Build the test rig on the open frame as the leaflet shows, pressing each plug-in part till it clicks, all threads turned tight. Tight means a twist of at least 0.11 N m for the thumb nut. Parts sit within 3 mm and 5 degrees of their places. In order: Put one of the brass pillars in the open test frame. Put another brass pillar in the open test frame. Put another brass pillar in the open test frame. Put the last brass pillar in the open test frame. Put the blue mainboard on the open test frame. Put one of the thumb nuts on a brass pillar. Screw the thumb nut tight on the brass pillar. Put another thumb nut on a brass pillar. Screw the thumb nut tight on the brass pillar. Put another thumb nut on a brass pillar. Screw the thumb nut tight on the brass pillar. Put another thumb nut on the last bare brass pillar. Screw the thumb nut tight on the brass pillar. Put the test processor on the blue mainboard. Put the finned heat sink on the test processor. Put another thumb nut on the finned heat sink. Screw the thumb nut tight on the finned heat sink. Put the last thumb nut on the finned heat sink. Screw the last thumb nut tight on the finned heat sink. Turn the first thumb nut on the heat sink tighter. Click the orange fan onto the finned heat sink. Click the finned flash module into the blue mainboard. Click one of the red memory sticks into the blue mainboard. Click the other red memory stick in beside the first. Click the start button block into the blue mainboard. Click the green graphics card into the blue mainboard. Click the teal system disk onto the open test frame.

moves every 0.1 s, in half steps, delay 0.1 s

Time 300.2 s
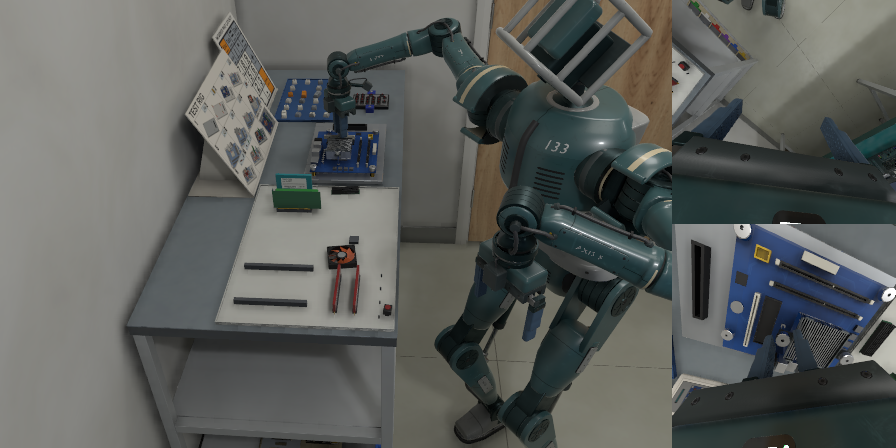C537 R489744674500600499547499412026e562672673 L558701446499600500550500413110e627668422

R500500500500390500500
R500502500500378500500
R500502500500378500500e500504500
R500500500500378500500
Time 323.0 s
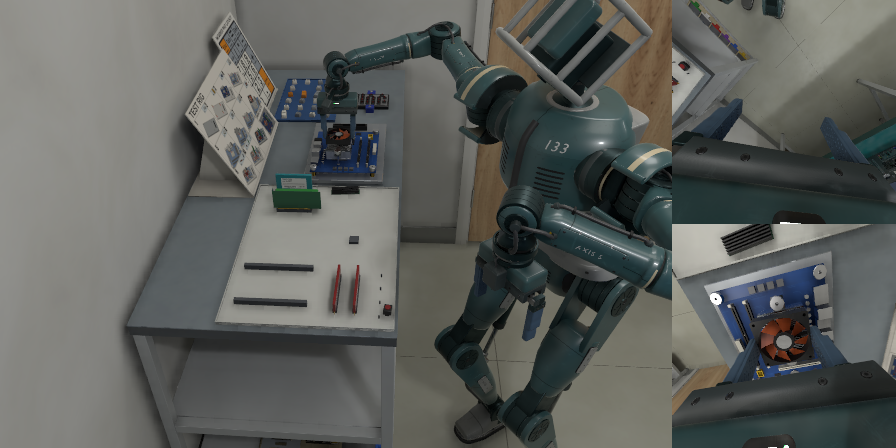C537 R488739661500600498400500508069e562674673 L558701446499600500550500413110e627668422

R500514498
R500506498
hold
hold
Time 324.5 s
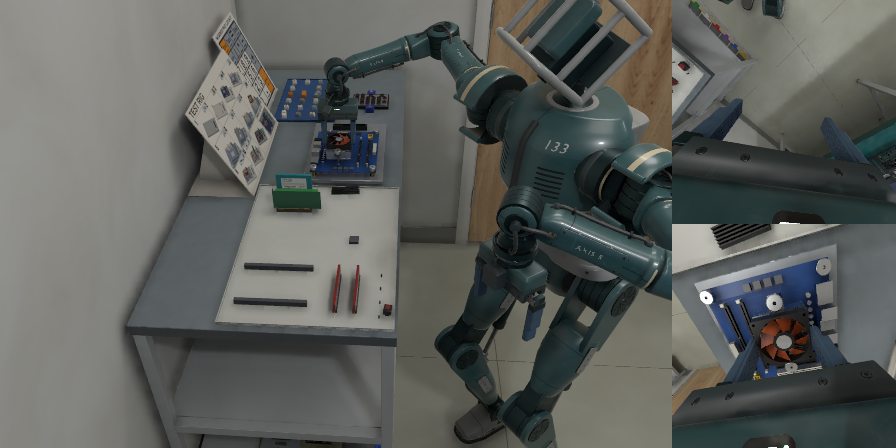C537 R488744662499600498400500508069e561674673 L558701446499600500550500413110e627668422

R500504500
R500504500
R500504500
hold
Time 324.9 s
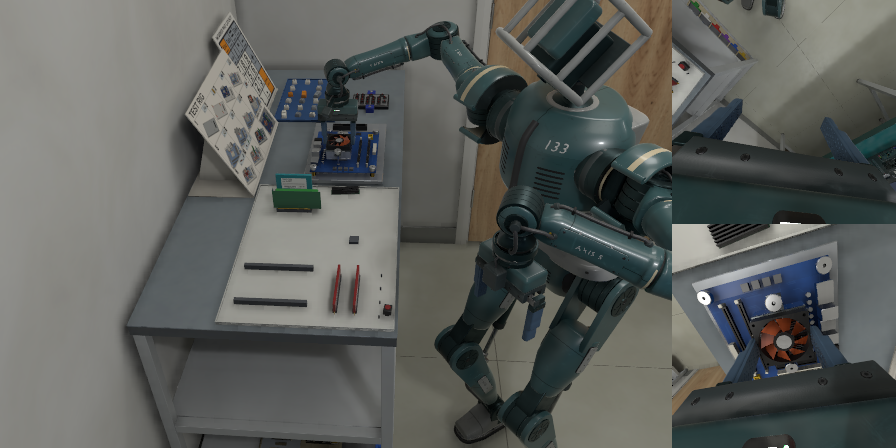C537 R488744662500600499400500509069e561674673 L558701446499600500550500413110e627668422

hold
R500508500
R500514500
R500522500
R500530500
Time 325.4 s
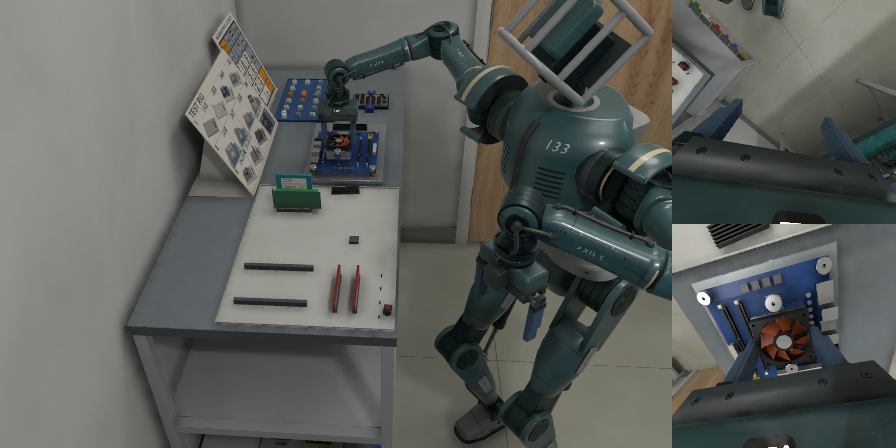C537 R488744662499600499400499509069e561674673 L559701446499600500550500413110e627668422

R500536500500498500500
R500540500
hold
hold
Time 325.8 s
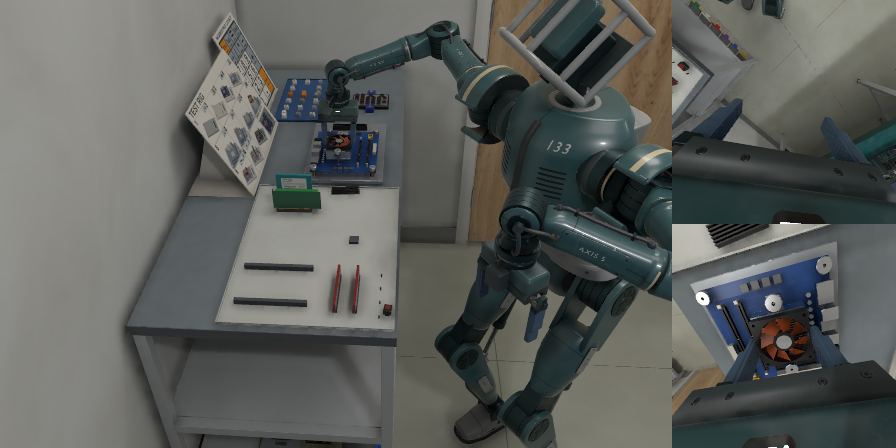C537 R488745662499600499400499509069e560674673 L559701445499600500550501413110e627668422

hold
R500530500
R500520500
R500510500
R500500500
R500498500
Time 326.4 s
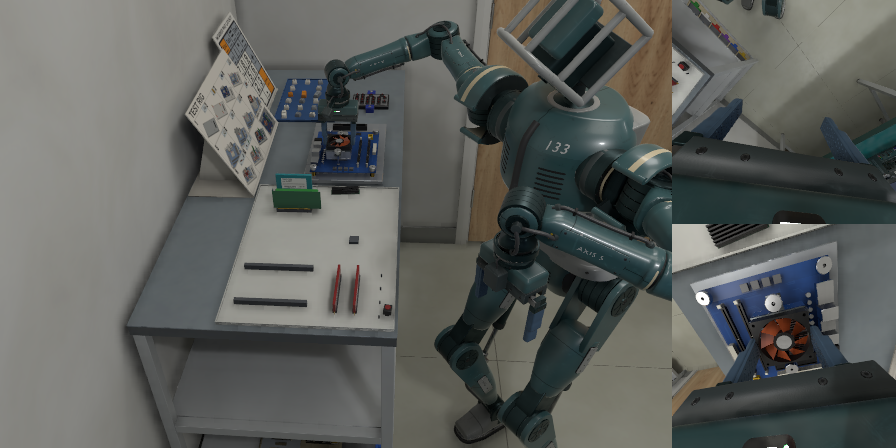C537 R488745662499600499400499509069e561674673 L558701446499600500550500413110e627668422

R500494500
hold
hold
R500494500500498500510
hold
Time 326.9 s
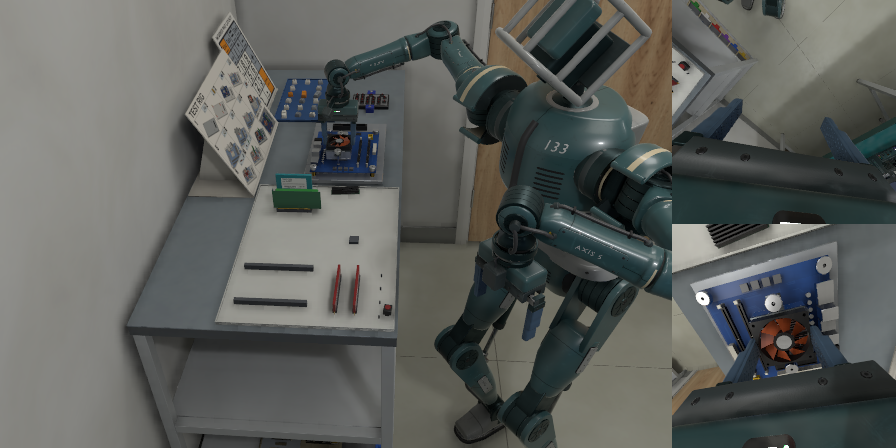C537 R488745662499600499400499509069e561673673 L558701446499600500550500413110e627668422

hold
R500502500500500498500
hold
hold
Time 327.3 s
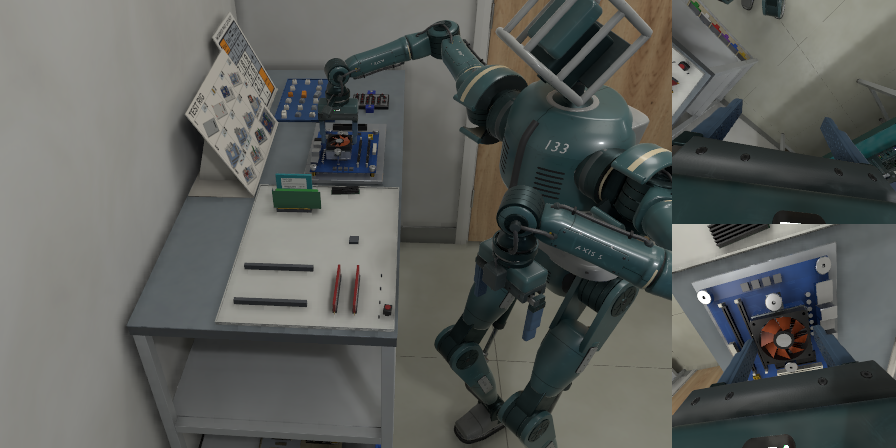C537 R488744662499600499400499509079e561673673 L558701446499600500550500413110e627668422

hold
R500488500
R500478498
R502476496
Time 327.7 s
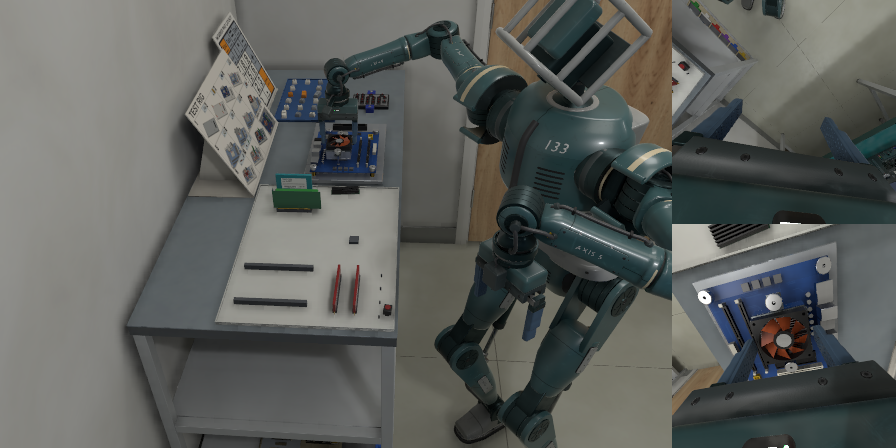C537 R488743662499600499400499509079e561673673 L558701446499600500550500413110e627668422

R502482492500500500514e504508502
R503492476500498500500e498506500
R504498454e498504500
R506500426500496500500
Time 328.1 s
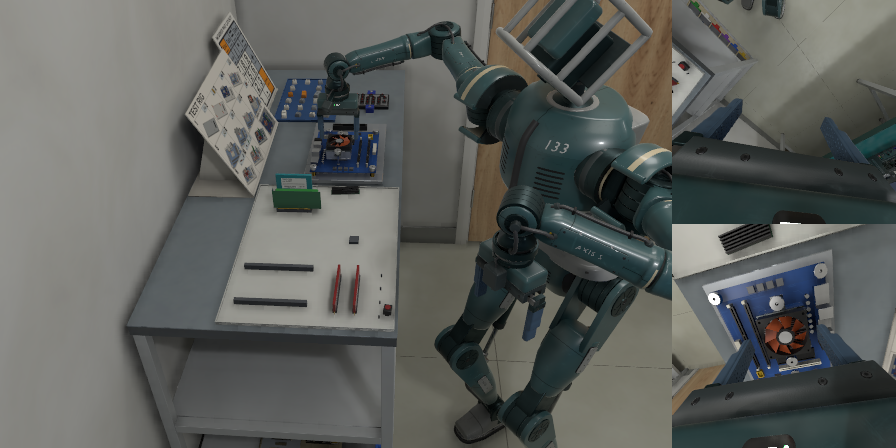C537 R488739660499600499400499508092e562674673 L558701446499600500550500413110e627668422

R509502403500494500500
R512514391500492498500
R512528391500494498500
R509548409500496498500
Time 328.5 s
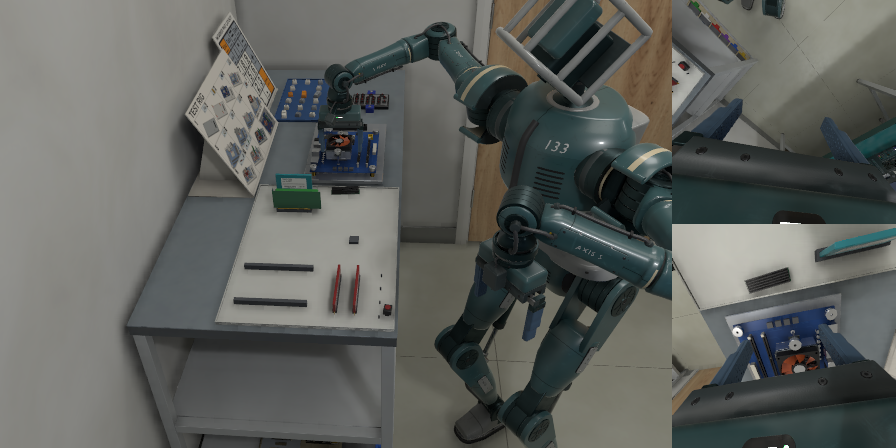C537 R490740641500600500400500504093e558674672 L558701446499600500550500413110e627668422

R509562435498496500500
R504554464
R503538484500498500500
R500520496
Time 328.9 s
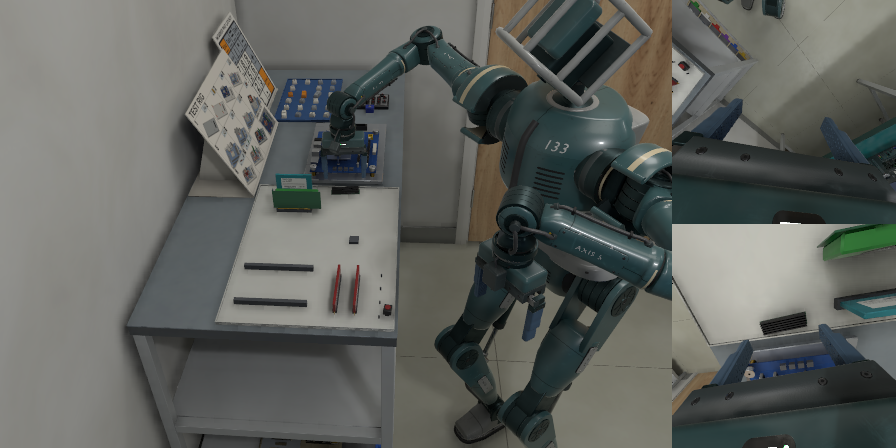C537 R492751626500600499400500502093e550676670 L558701446499600500550500413110e627668422

R500508500
R500502500
hold
hold
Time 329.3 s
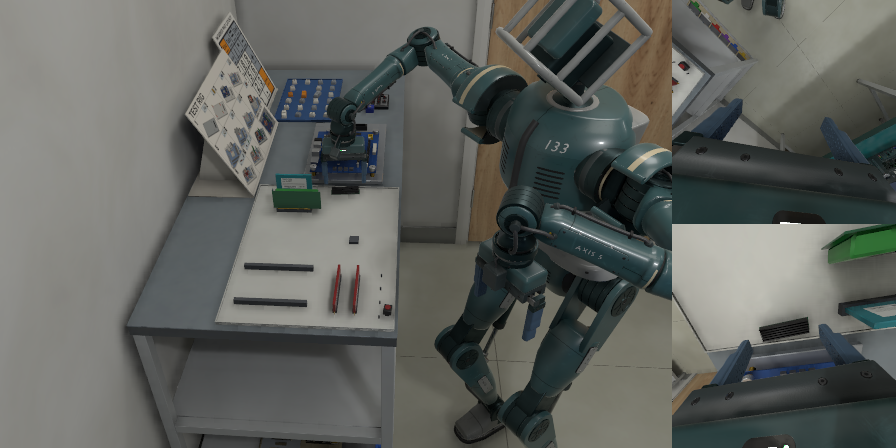C537 R492754626500600500400500501093e548676669 L558701446499600500550500413110e627668422

R500506500
R500514500
R500524500
R500532500
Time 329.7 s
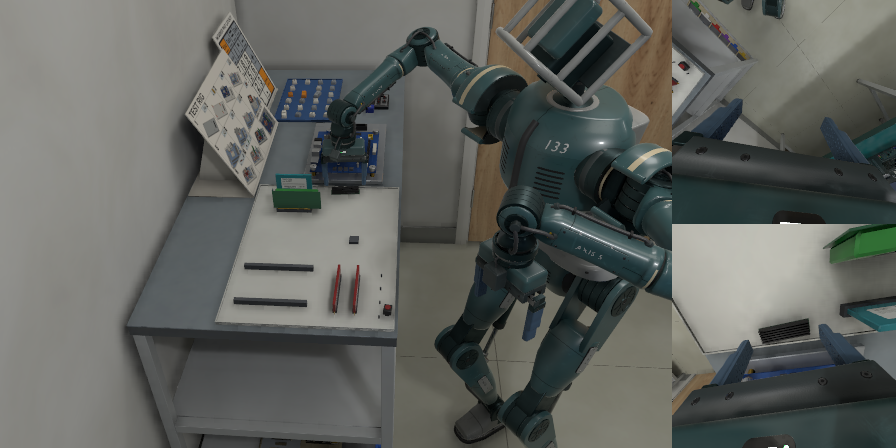C537 R492755625500600499400500501093e548676669 L558701446499600500550500413110e627668422

R500528500
R498518502
R500510502
R500506500
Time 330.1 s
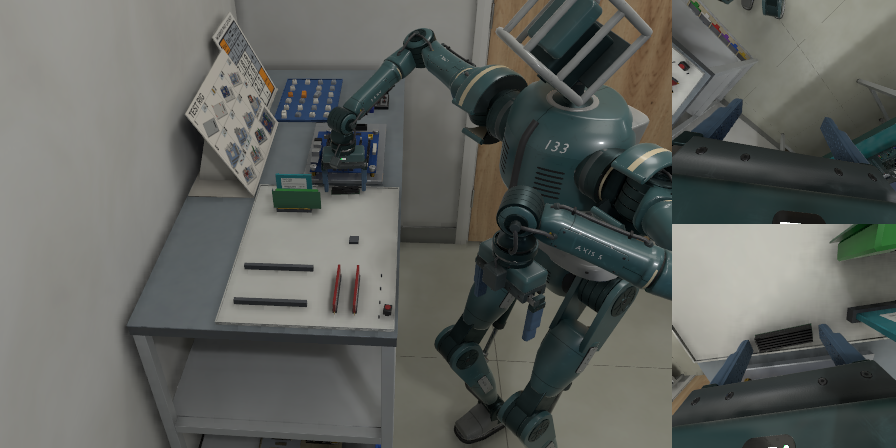C537 R492761626500600499400500501093e546677669 L558701446499600500550500413110e627668422

hold
hold
R500500500498500500460
R500500500498500500460
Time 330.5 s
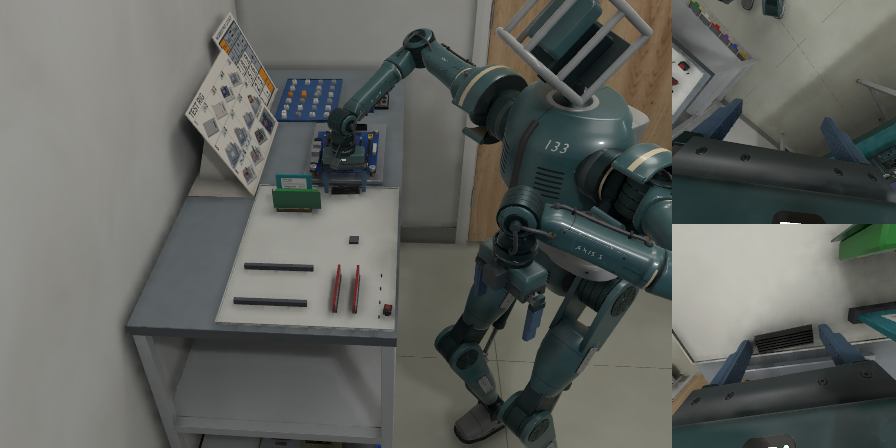C537 R492761626500600499400500501092e546677668 L558701446499600500550500413110e627668422

R500500500500500500460
R500500500500500500460
R500500500500500500490
R500500500500500500490
R500500500500500500490
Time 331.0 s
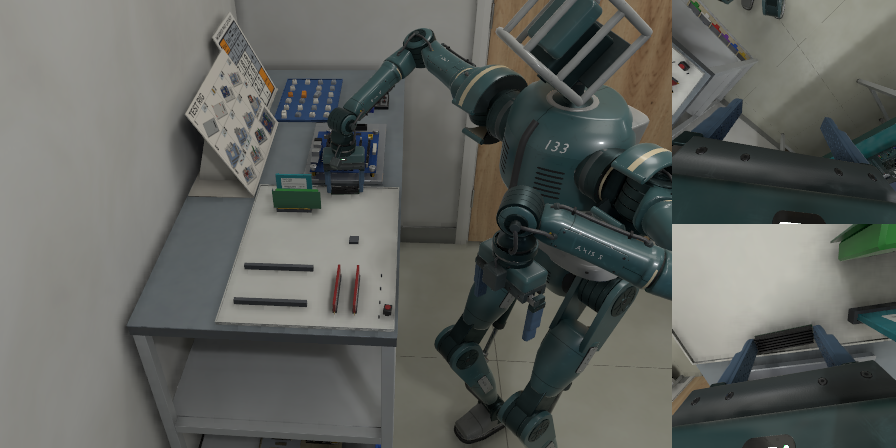C537 R492761626500600499400500501079e546677668 L558701446499600500550500413110e627668422

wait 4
R500488500
R500472502
R500448508e525500511
R499428518500502500500
